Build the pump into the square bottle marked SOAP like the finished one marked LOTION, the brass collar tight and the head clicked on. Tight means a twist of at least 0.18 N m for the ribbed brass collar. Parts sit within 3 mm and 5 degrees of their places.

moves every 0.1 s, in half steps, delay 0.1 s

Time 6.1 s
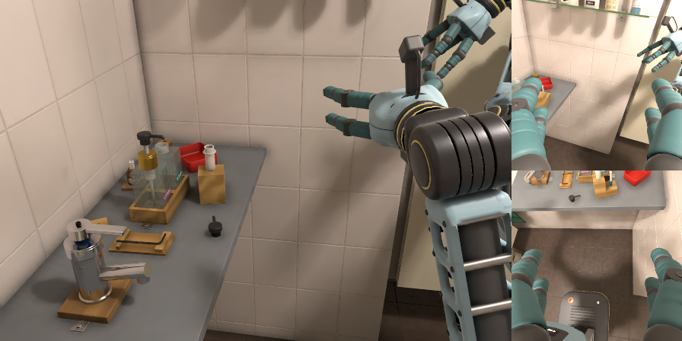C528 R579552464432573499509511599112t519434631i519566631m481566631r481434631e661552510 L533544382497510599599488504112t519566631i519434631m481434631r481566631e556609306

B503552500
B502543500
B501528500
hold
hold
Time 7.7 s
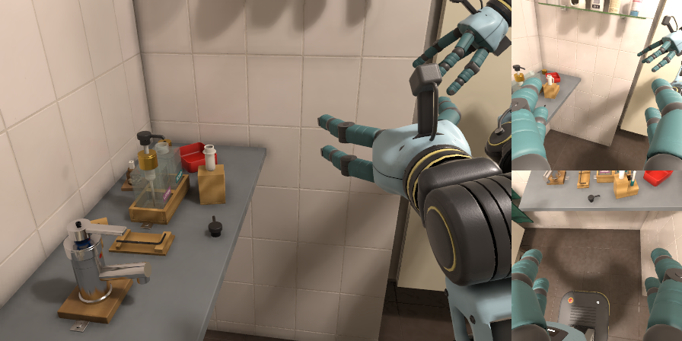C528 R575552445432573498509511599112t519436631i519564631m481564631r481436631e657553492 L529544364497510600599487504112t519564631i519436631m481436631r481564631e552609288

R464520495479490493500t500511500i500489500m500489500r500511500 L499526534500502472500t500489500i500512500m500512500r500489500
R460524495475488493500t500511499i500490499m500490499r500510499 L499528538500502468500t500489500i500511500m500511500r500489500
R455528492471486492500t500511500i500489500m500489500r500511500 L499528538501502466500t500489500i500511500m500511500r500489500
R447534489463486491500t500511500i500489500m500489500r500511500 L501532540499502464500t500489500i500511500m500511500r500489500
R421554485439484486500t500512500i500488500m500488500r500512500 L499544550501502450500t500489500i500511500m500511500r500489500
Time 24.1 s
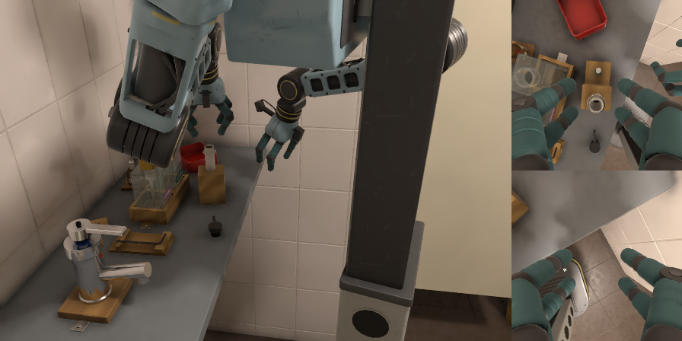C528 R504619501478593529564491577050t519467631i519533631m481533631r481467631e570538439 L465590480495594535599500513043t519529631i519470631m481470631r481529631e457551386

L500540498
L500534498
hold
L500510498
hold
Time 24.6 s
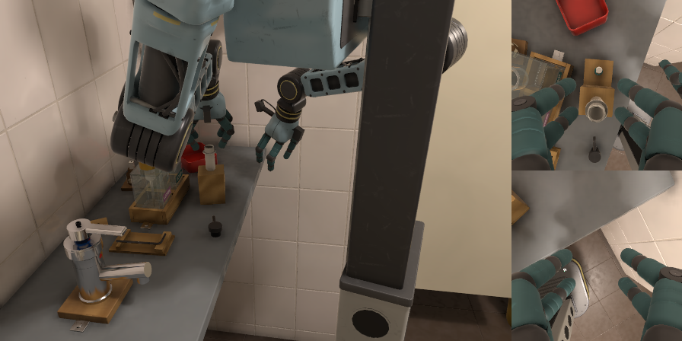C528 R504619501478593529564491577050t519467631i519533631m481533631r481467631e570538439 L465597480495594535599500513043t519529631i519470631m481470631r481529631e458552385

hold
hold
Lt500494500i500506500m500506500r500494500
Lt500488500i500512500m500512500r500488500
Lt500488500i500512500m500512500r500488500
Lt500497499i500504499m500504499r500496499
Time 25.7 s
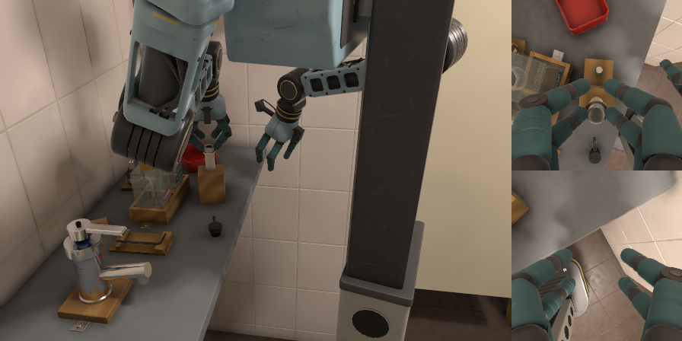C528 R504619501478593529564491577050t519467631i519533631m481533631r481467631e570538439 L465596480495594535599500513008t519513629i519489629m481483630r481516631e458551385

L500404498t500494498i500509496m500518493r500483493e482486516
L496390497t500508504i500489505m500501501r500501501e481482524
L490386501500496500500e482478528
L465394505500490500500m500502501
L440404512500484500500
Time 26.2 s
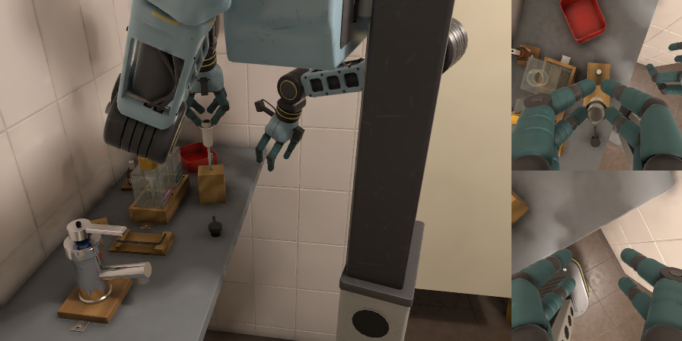C528 R504619501478593529564491577050t519467631i519533631m481533631r481467631e570538439 L464577480495593535599500514011t519514631i519487630m481482632r481517632e455548390

L415418519500480500500t500501500m500503500
L398432521500478500500m500503499r500498499
L394448522500480500500m500504499
L396464520500480500500r500497499
L415484517500484502500m500504499
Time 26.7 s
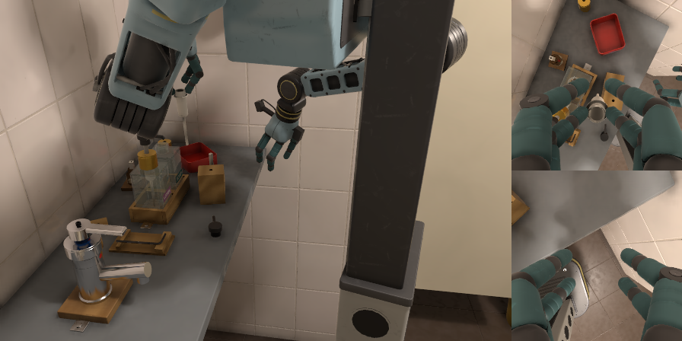C528 R504619501478593529564491577050t519467631i519533631m481533631r481467631e570538439 L447563484491594534596500527016t519516631i519484631m481483632r481518632e449541396

L438498512500488502500m500504498r500496499
L463506505
hold
L494502499502498500500r500495499
hold
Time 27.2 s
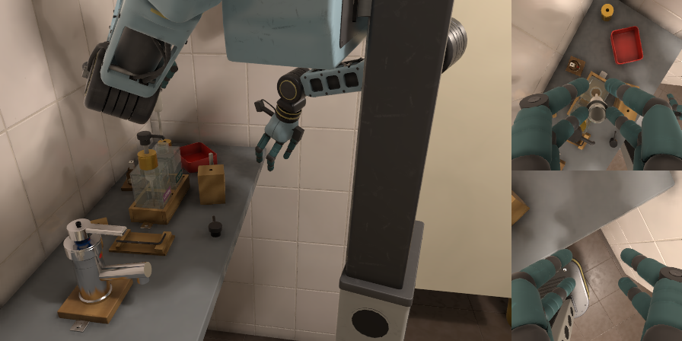C528 R504619501478593529564491577050t519467631i519533631m481533631r481467631e570538439 L436562486489594533594500533016t519516631i519484631m481483631r481518632e447539397

hold
hold
L500524498r500494498
L500550498498500500500m500505498e502510488
L500576498e506516485
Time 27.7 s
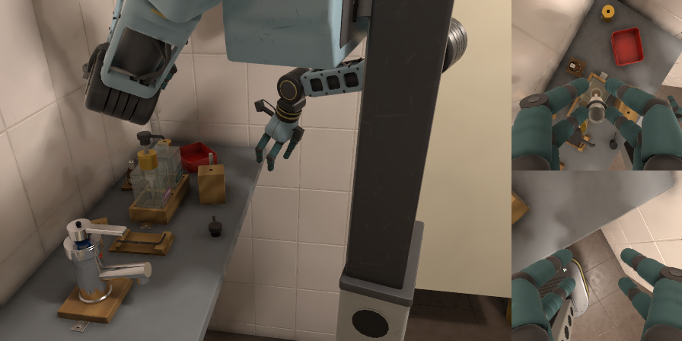C528 R504619501478593529564491577050t519467631i519533631m481533631r481467631e570538439 L436565487489594533594500533016t519516631i519484631m481483631r481517631e448540397

L500586498e508516485
L500584498498500498500r500494498
L500574498
L503560496m500506499
L503550496r500494498
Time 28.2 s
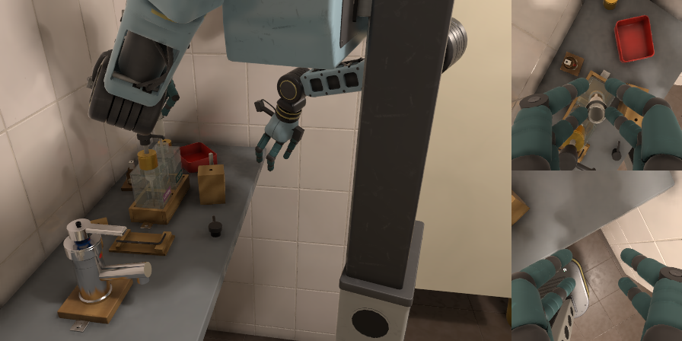C528 R504619501478593529564491577050t519467631i519533631m481533631r481467631e570538439 L436581487490594532594499533016t519516631i519484631m481483631r481517631e450542394

L503546496
L500544498
L500542498m500507498r500493498
L500542498
L501540496
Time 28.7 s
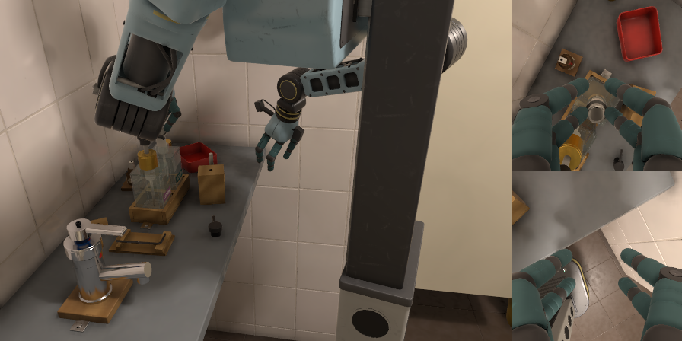C528 R504619501478593529564491577050t519467631i519533631m481533631r481467631e570538439 L436590487490594532594499533016t519516631i519484631m481483632r481517631e452544394

L501536496
L501524496m500508497
hold
hold
hold
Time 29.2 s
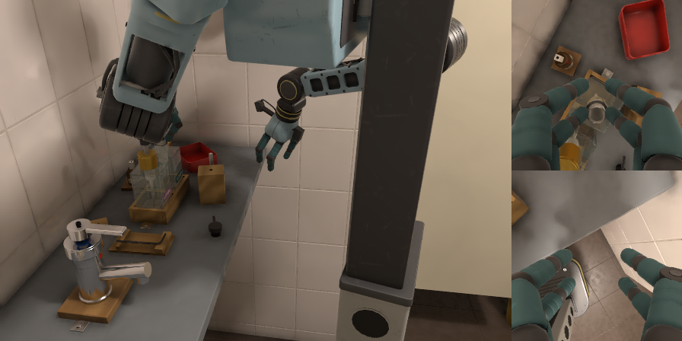C528 R504619501478593529564491577050t519467631i519533631m481533631r481467631e570538439 L436595487490594532594499533016t519516631i519484631m481484631r481517631e452545393

Lt500506500i500494500m500502498r500498498
L500500498t500510500i500490500m500496498r500504498
Lm500494498r500506498
L502496498m500493499r500506499
L502476498m500494501r500506501
L508456499502502500500m500496502
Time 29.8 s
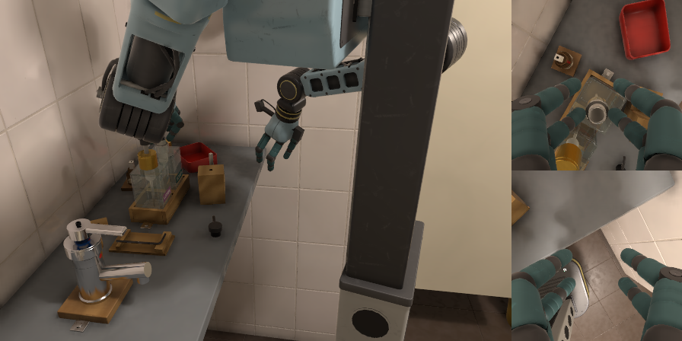C528 R504619501478593529564491577050t519467631i519533631m481533631r481467631e570538439 L436595487490594532594499533035t519526631i519475631m481478629r481523630e452545393

L530450504506506501500
L559458510510512503500e505508493
L591482516514518504500m500499500e515514490
L612508521518522504500e512514489
L618536522520524505500e518516488
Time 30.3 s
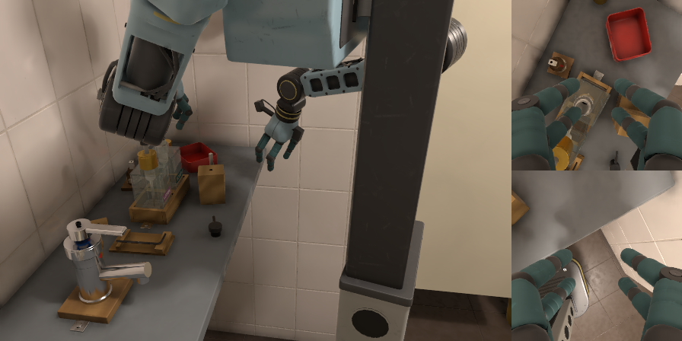C528 R504619501478593529564491577050t519467631i519533631m481533631r481467631e570538439 L445588489490592537596499527036t519526631i519474631m481474631r481526631e454546392

L610554521520524505500e513512490
L587556516516520504500e507506493
L563548511512514502500e504504497
L536530505508510501500
L518516500
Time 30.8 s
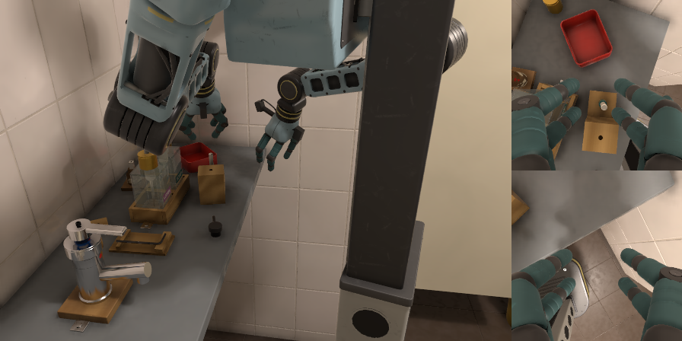C528 R504619501478593529564491577050t519467631i519533631m481533631r481467631e570538438 L463597493493587548599501514036t519526631i519474631m481474631r481526631e456548391

L506506499
hold
hold
hold
L500516498t500494500i500505500m500505500r500496500
L500534498e500498502
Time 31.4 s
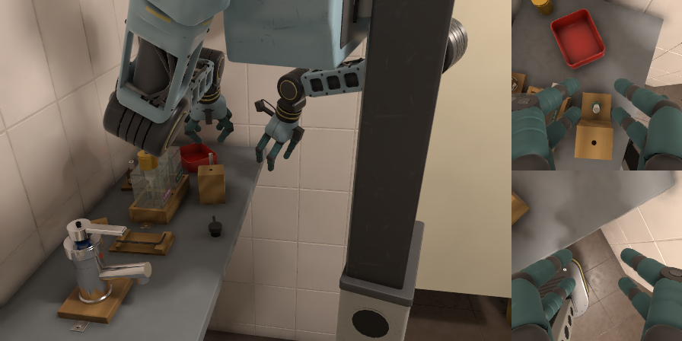C528 R504619501478593529564491577050t519467631i519533631m481533631r481467631e570538438 L465598493494587549599500512035t519526631i519474631m481474631r481526631e456548391

L500544498t500494500i500505500r500496500e500498502
L500544498i500504500m500505500r500496500e502498502
L500538498500500498500t500497499i500504499m500503499e502498502
L500532498t500493498i500510497m500510498r500491498e499498504
L501522496t500500499i500501500m500501500r500498500e498496502
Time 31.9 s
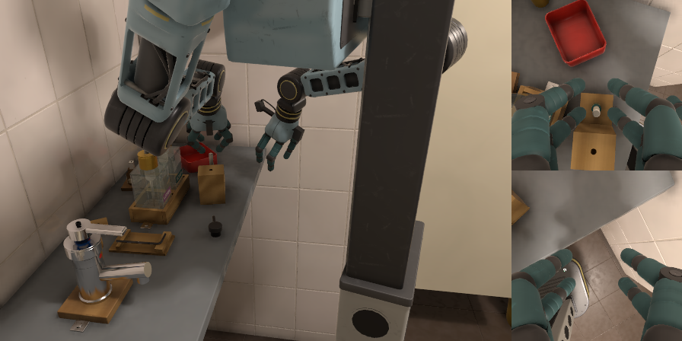C528 R504619501478593529564491577050t519467631i519533631m481533631r481467631e570538438 L465606494494587549599500512020t519518631i519481631m481481630r481520631e456548392

Lt500502501e498498502
hold
hold
hold
Lt500494499i500504500m500504500r500496500
Lt500494499
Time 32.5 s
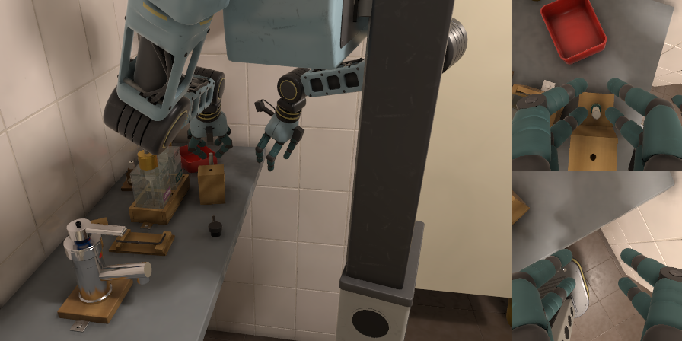C528 R504619501478593529564491577050t519467631i519533631m481533631r481467631e570538439 L465608493494587549599499512020t519518631i519482631m481482631r481518631e456547392

Lt500495500i500505500r500496500
Lt500496500i500505500m500504500r500496500
Li500504500m500504500r500496500
Lt500498500
Lt500498499i500503499m500502499r500497499
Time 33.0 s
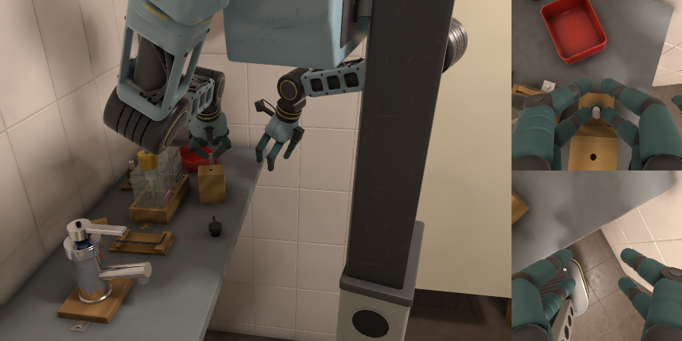C528 R504619501478593529564491577050t519467631i519533631m481533631r481467631e570538439 L465608493494587549599500512006t519511631i519489631m481487631r481512631e456547392

L500496498t500495497i500508496m500508496r500492496
L500474498t500491496i500515493m500515493r500485493
L498446498502498500500t500490496i500515492m500517492r500483492
L492416501502496500500t500495498i500509496m500513495r500487495
L482396502500492500500t500502501i500499501m500503499r500497499e471484502
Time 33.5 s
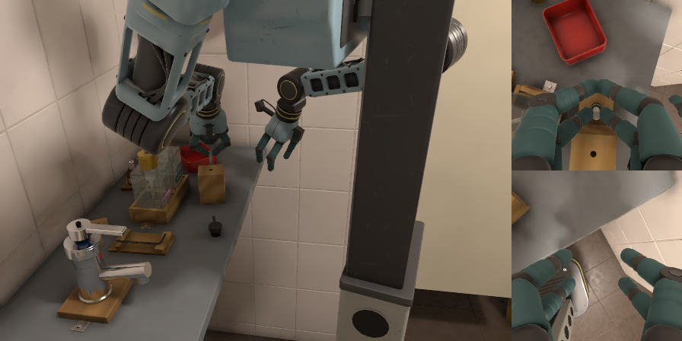C528 R504619501478593529564491577050t519467631i519533631m481533631r481467631e570538439 L465604493494587550599499513000t519506629i519495628m481489630r481510630e454547391

L462384497500488500500t500503501i500497501m500502499r500498499e463478503
L443378492500484500500m500502499r500498499e457476502
L425380484500480500500t500499500i500501499m500505498r500494498e454476494
L415386474500480500500t500494497i500509495m500513494r500487494
L406404467500480502500t500490496i500514493m500517492r500483492
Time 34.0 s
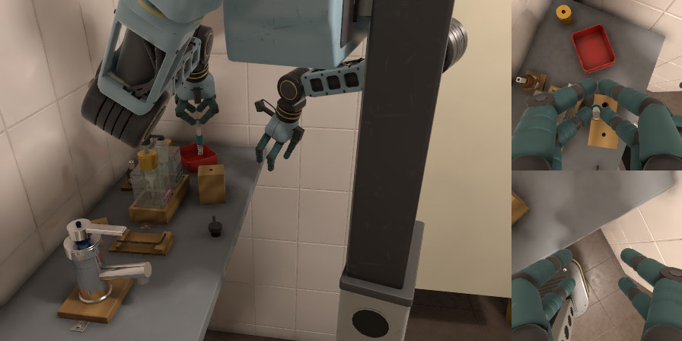C528 R504619501478593529564491577050t519467631i519533631m481533631r481467631e570538439 L455581493490587549598499522000t519508630i519493629m481488630r481511630e446543390

L402422463500480502500
L414448466500484502500t500499499i500503499m500508497r500492497
L431470475500488500500t500503501i500496501m500502499r500499499
L458488484t500503501
Lm500502499r500498499
